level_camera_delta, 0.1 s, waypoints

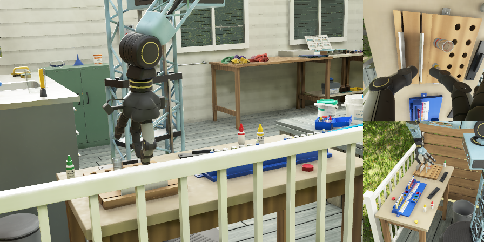R -122 322 1103, -6 99 12, -41 -14 90, 25, tips 0 -25 176, 30 124 157, 0 23 178, -30 125 157. Camera 432, -1 21 98, 100 5 0

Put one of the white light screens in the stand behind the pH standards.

R503528500500499500490t500505499i500497502m500492498r500497502
